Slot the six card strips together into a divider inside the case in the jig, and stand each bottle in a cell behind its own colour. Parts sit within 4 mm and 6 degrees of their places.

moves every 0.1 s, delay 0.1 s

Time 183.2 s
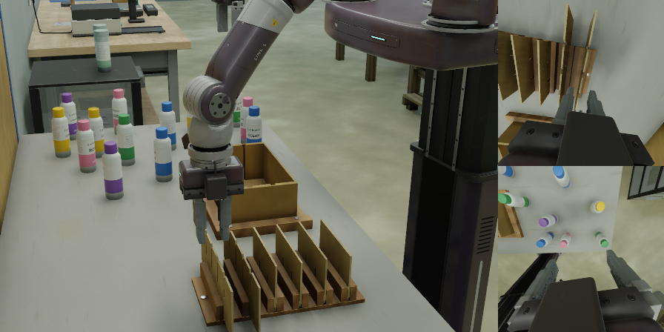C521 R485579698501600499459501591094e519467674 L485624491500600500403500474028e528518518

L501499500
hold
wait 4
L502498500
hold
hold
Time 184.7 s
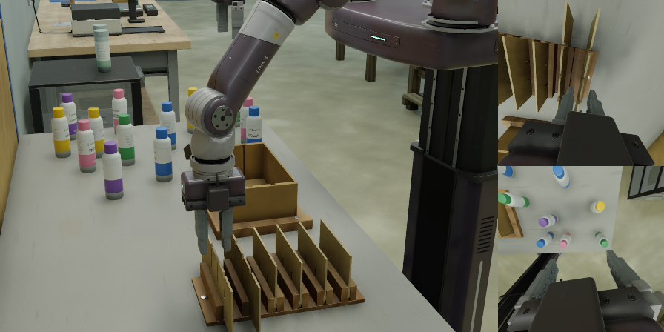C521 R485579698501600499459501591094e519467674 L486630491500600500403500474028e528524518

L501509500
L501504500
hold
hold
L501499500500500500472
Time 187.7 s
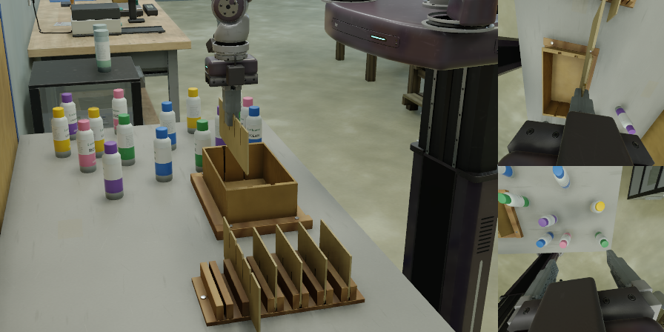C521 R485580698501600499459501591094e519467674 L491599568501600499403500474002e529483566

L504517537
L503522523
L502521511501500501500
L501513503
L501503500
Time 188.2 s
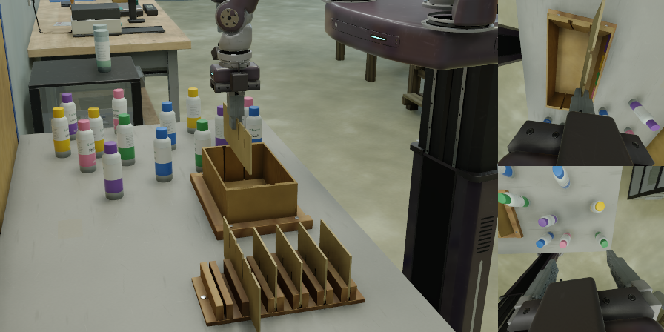C521 R485580698501600499459501591094e519466674 L492607584501600499403501474002e527491577

hold
L502499500
hold
hold
hold
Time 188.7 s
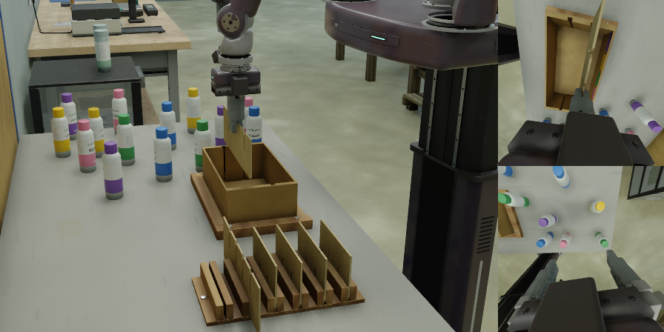C521 R485580698501600499459501591094e519466674 L492609585500600500403500474002e526491577

L500507500
L500515500
L500517500
L501517500501500500500
L501522500
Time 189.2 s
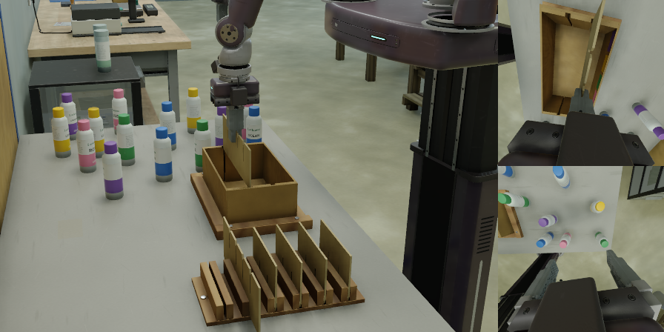C521 R485580698501600499459501591094e519466674 L492616585501600500403501474002e525496577

L502528499
L502532499
L501531500
L501524500
L501516499
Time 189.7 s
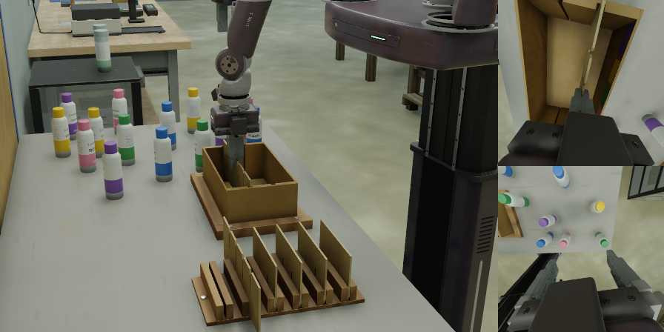C521 R485580698501600499459501591094e519466674 L492632585501600500403501474002e521510578

L501509499
L502505500
hold
hold
hold
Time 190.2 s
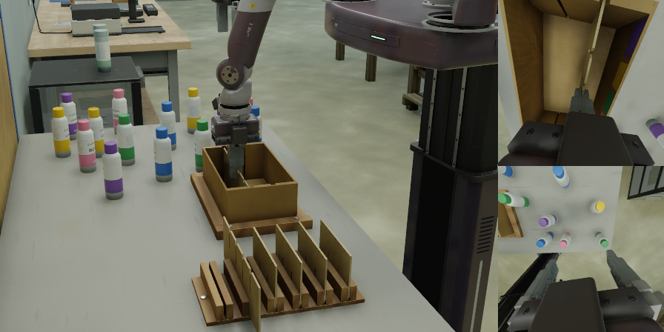C521 R485579698501600499459501591094e519466674 L492635585501600500403501474002e521515578

L501500499501500500519
hold
L501500500
hold
L501493500
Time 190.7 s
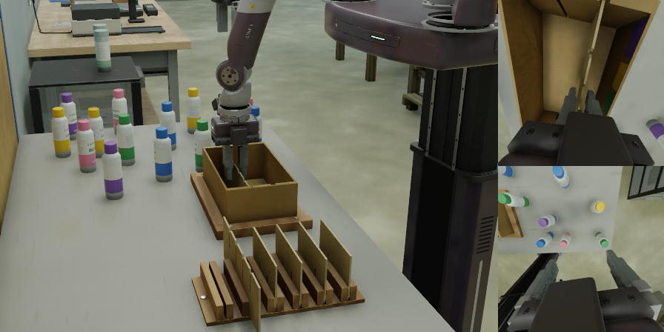C521 R485580698501600499459501591094e519466674 L492636585501600501403501474021e521515578

L501482499
L501470496
L502459491
L503456481
L503462468500500500500
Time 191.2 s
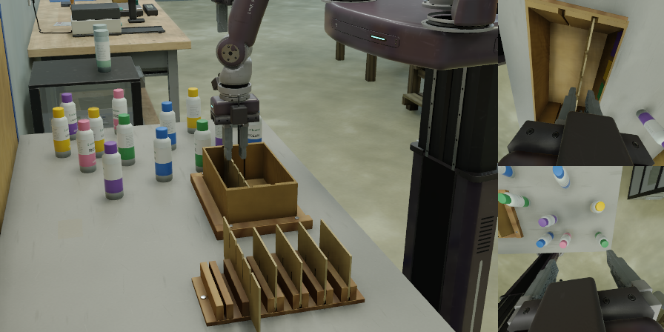C521 R485580698501600499459501591094e519466674 L492621583500600501403500474021e522504576

L503471457500499500507
L503480450
L503488447499500500500
L503493446
L504497446
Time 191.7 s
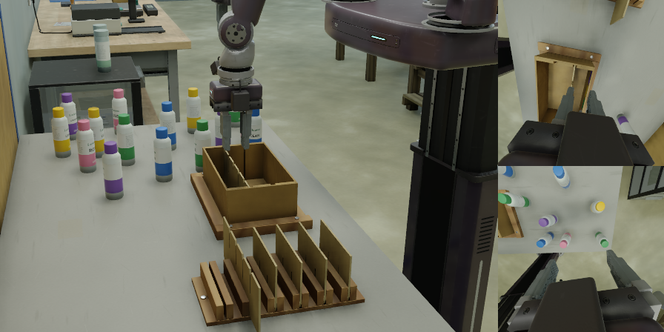C521 R485579698501600499459501591094e519467674 L493610558499600501403500474028e526490560

Re500501500 L504499445e499500464
L503499445
L503500444
L504501444
L504501445
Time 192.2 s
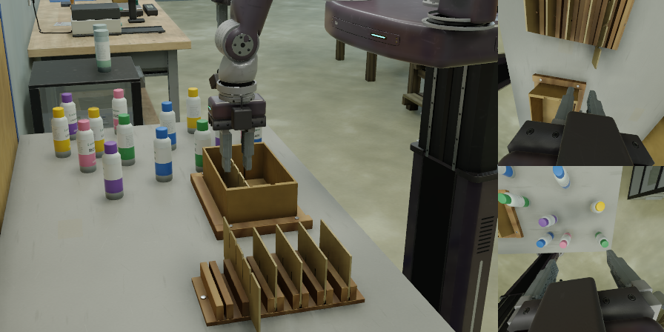C521 R485580698501600499459501591094e520467674 L494609529500600501403500474028e527491540

L503504445
L503508446
L504516450
L503524455
L503527467
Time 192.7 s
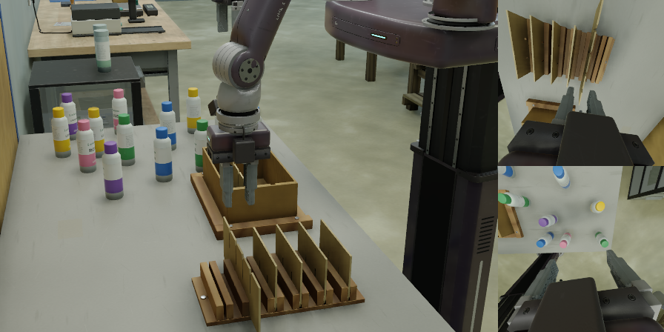C521 R485579698501600499459501591094e520467674 L496615501500600502404500474028e531499523

L502525482
L502518493
L502508498
hold
hold
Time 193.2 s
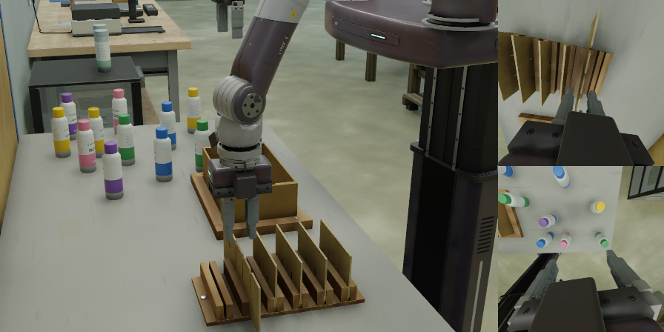C521 R485579698501600499459501591094e520467674 L496624494500600501404500474028e531511517

hold
hold
L500508498499500499500
L500516498
L501519499
L501518499
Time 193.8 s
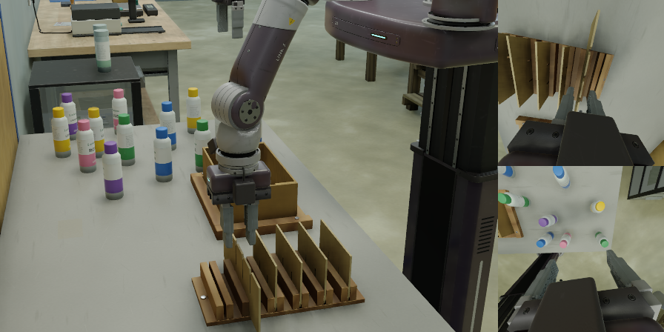C521 R485579698501600499459501591094e520467674 L496627494501600500404501474028e530515517

L501514500
L501509500
hold
hold
L501499500500500500472
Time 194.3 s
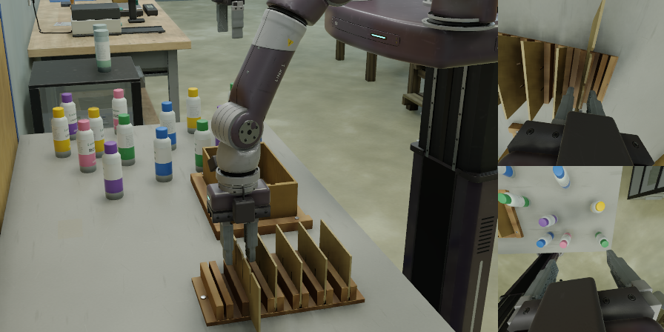C521 R485579698501600499459501591094e520467674 L496635493501600500404501474028e530521517

hold
hold
hold
L501498500
L501489500
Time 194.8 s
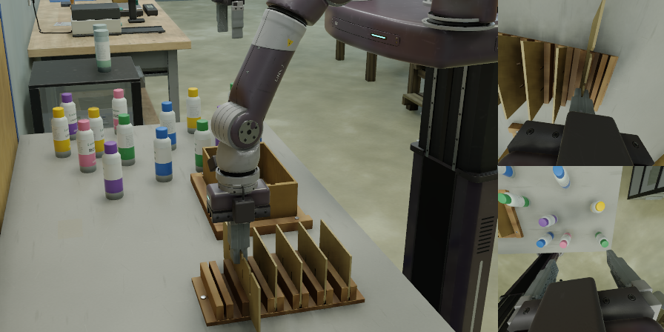C521 R485579698501600499459501591094e520467674 L496635493501600500404501474002e530521517

L501478500
L502465502
L502457506
L503457515500500500500
L503461525
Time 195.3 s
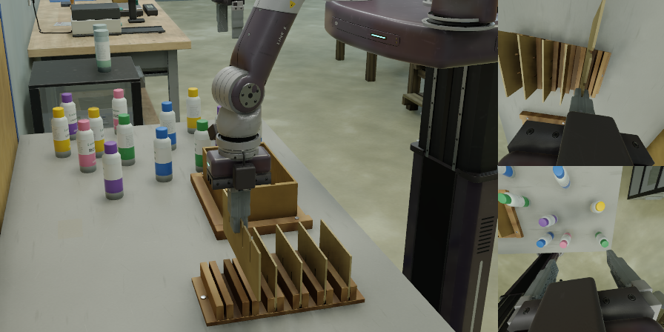C521 R485579698501600499459501591094e520467674 L496619495500600499404500474002e531508518

L504467535
L505474543
L505480548
L506485550
L506490551
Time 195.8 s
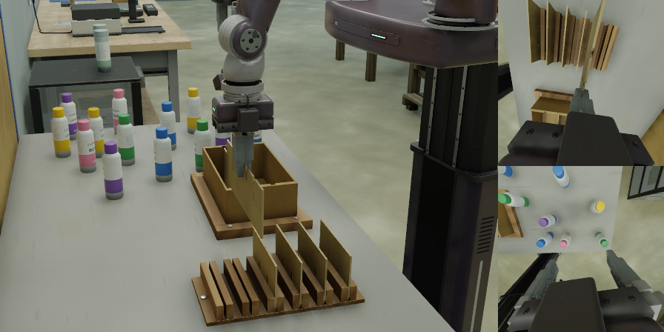C521 R485580698501600499459501591094e519467674 L497604517500600499403500474002e532488531

L506493551
L507495552
L506496552
L506498552
L506499552
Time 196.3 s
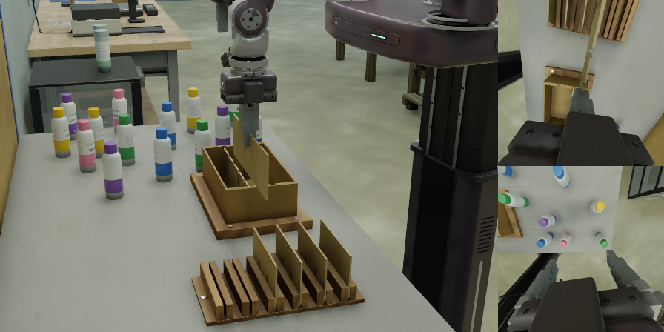C521 R485580698501600499459501591094e519467674 L500601545500600499404500474002e531481549

L506499552
L507500552
L506501551
L506502551
L506508547502500500500
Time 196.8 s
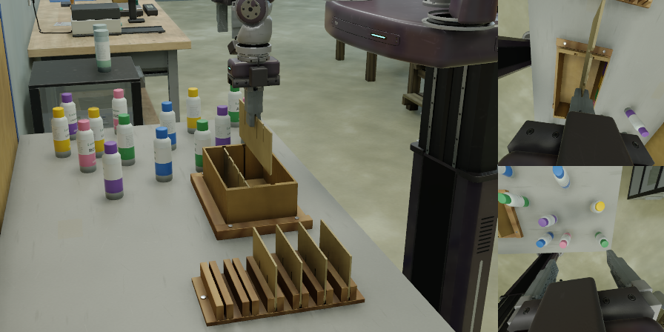C521 R485580698501600499459501591094e520467674 L502601573500600498404500474002e531480568

L505514540
L503518526
L503519512
L502512504
hold
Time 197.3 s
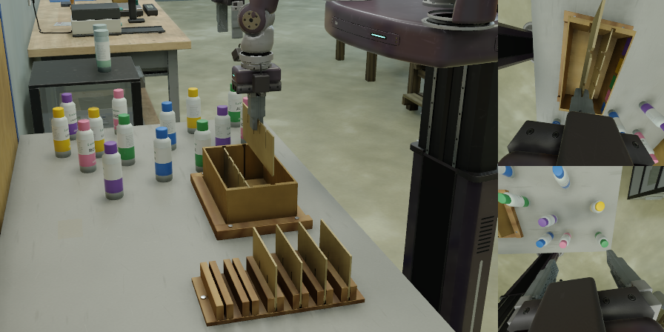C521 R485580698501600499459501591094e520467674 L503609588501600500404501474002e530487580

hold
hold
hold
hold
hold
L502507499
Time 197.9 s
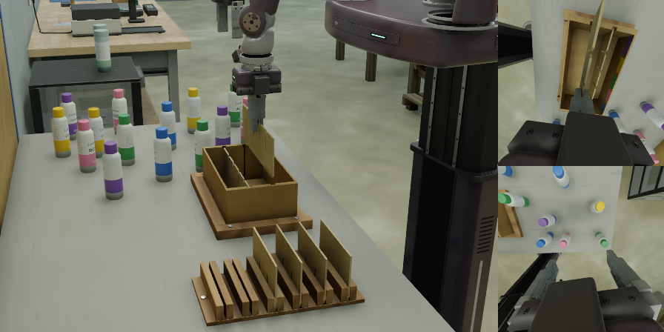C521 R485580698501600499459501591094e520467674 L503610588501600500404501474002e530488580

L502514499500500501500
L502516500
L502517500
L501523500
L501529499
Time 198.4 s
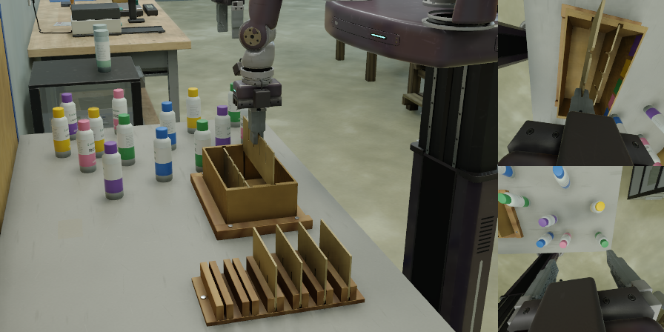C521 R485580698501600499459501591094e520467674 L503617588500600500404500474002e528494581

L501531499
L501530499
L502523499
L502514500
L501508500
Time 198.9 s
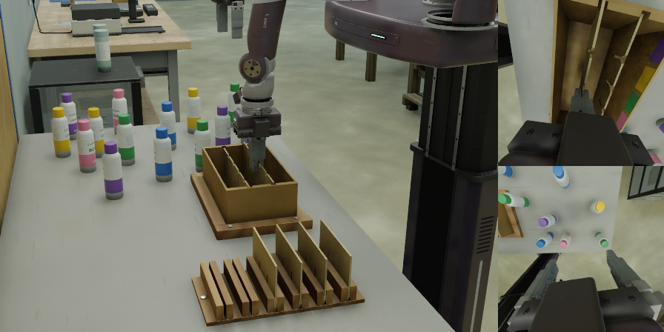C521 R485580698501600499459501591094e520467674 L503633588500600500404500474002e524509582

L501505499
L501502499
hold
L501500500
hold
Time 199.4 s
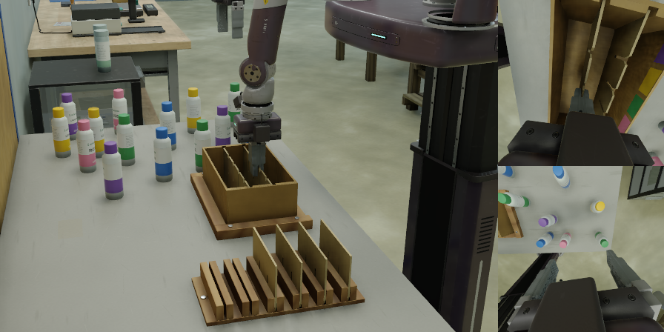C521 R485580698501600499459501591094e520467674 L503635588500600499403500474002e524511582

L501500500501500500519
hold
hold
hold
L502497499
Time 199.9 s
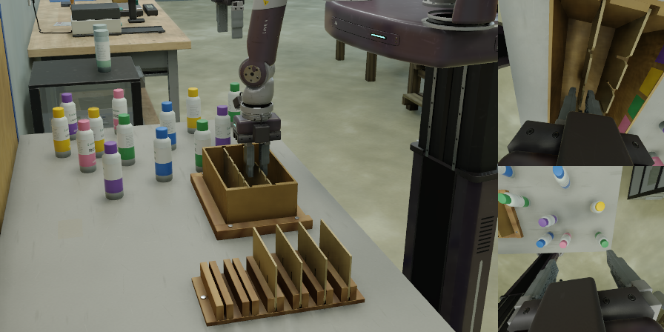C521 R485580698501600499459501591094e520467674 L503636588500600500403500474021e524512582

L502488499
L501477499
L501464494
L502457487
L502460474
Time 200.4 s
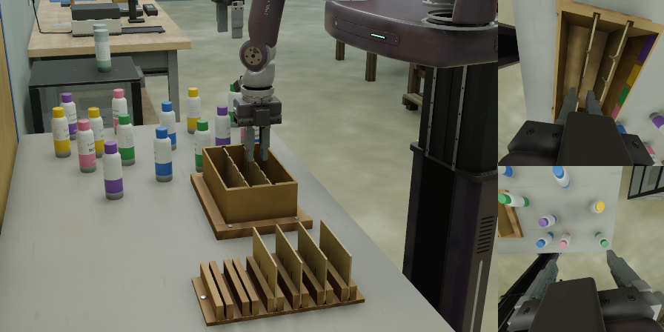C521 R485580698501600499459501591094e520467674 L503624587500600500403500474021e525502581

L502467462500500500507
L502477453
L502485448
L502491446
L502495445
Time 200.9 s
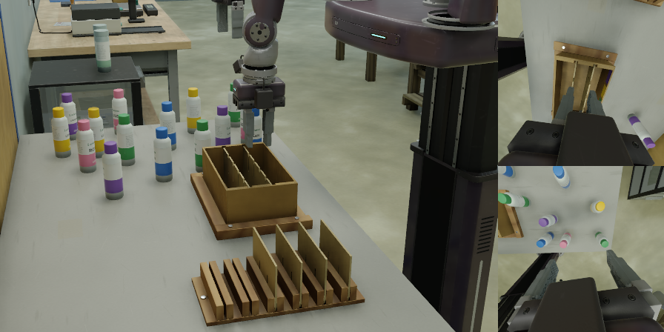C521 R485579698501600499459501591094e520467674 L504610567499600501403500474028e528487565

L502498445
L502500445
L503500445
L503500445
L502501444
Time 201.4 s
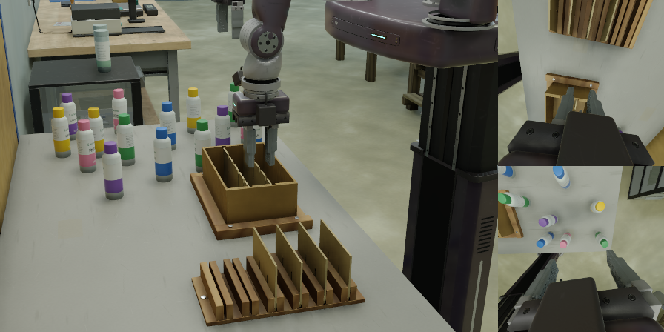C521 R485580698501600499459501591094e520467674 L505609535500600502403500474028e530487543

L502503445
L503506445
L503511447
L502519452
L502526459
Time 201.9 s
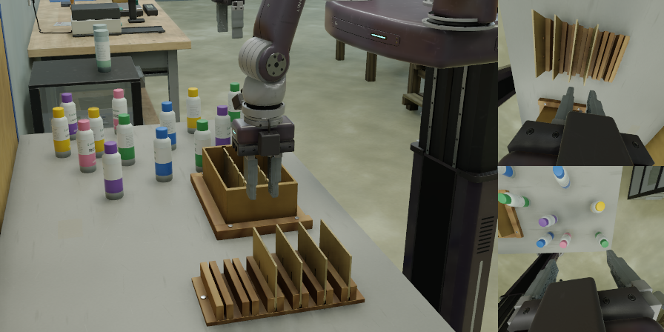C521 R485579698501600499459501591094e519467674 L506613506500600502403500474028e534493524

L502527474
L501523488
L501513496
hold
hold
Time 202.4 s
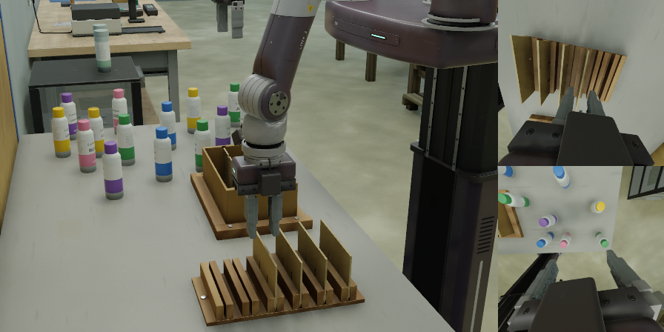C521 R485579698501600499459501591094e520467674 L506624497500600501403500474028e534506516

hold
hold
hold
hold
L502508497499500499500
L503515494
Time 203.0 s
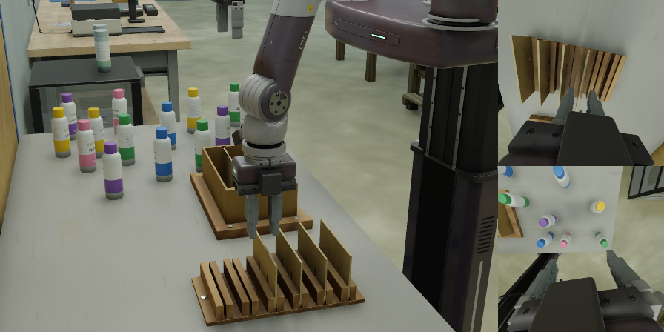C521 R485579698501600499459501591094e519467674 L506625497500600501403500474028e534506516

L503519495
L502519497
L502515499
L501509500
L501504500
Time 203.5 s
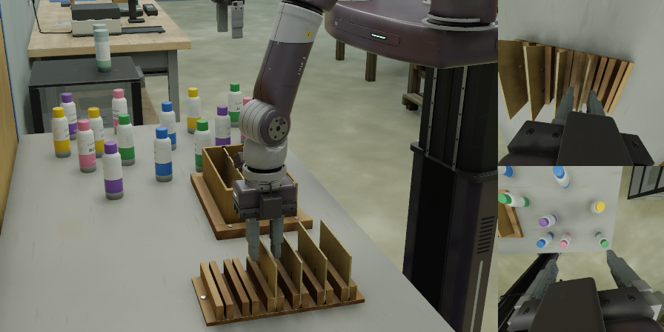C521 R485579698501600499459501591094e520467674 L507634495501600500403501474028e533515515

hold
hold
L501499500500500500472
hold
hold
hold
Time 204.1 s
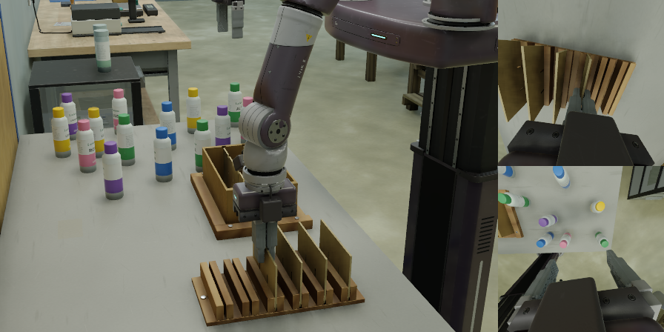C521 R485579698501600499459501591094e519467674 L506635495501600500403501474003e533516515

L501497500
L501487500
L501475500
L501461501500501500500
L501451504500504500500
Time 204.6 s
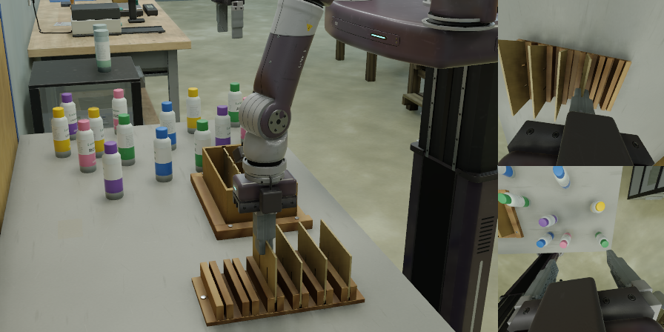C521 R485579698501600499459501591094e519467674 L506630495500600500403500474002e534511515

L500448510500510500500
L499450517501515499500
L498456526501517499500
L498463533501518499500
L497472539500519499500
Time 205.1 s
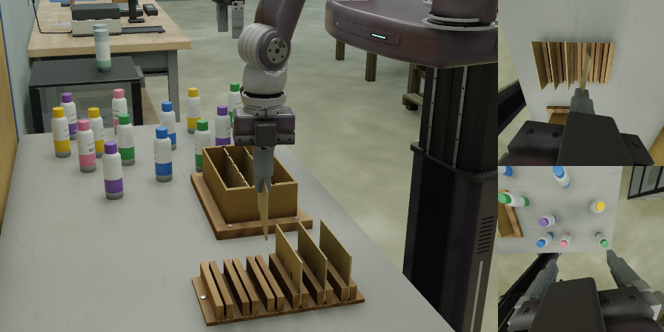C521 R485579698501600499459501591094e519467674 L505604502500600499400500494002e537487523

L496479545501520500500
L496486548501519500500
L496492549501519500500
L496497550501519500500
L496499551501519500500
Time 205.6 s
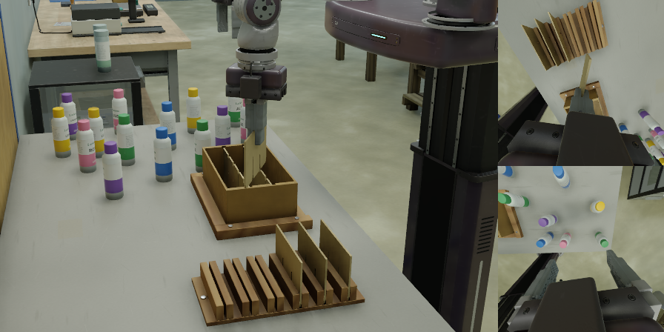C521 R485580698501600499459501591094e519467674 L503593526500600499404500529002e537477539

L496500551501520500500
L496500550501520500500
L496499550501519500500
L496499551501519500500
L495500551501519500500
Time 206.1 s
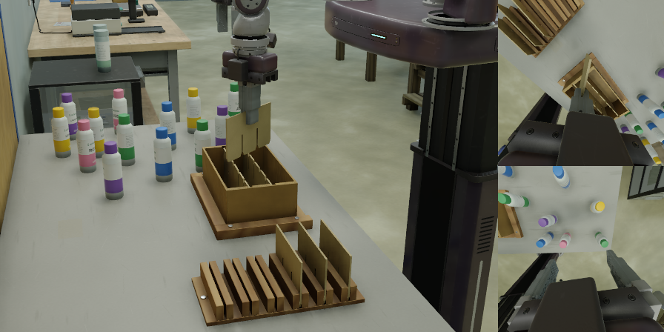C521 R485580698501600499459501591094e519467674 L499593554500600499421501562002e535476556

L496500550501519500500
L496501550501519500500
L496503550501520500500
L496507550501519500500
L496512549501519500500
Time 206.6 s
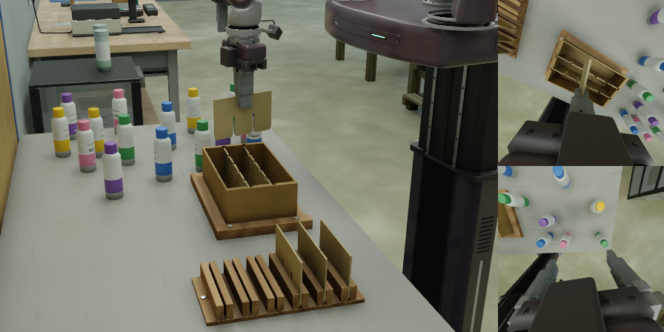C521 R485580698501600499459501591094e520467674 L496594581500600499448501586002e534478573

L497521544501517500500
L498529538501514500500
L499529524501508500500
L500525511501503500500
L501514503
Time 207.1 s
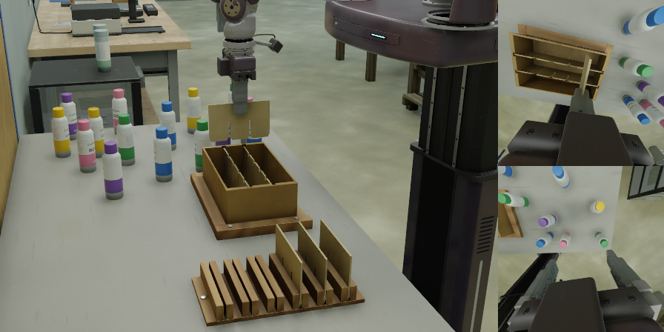C521 R485580698501600499459501591094e520467673 L494606602501600499473501596002e530491587

L501504500501501501500
hold
hold
hold
hold
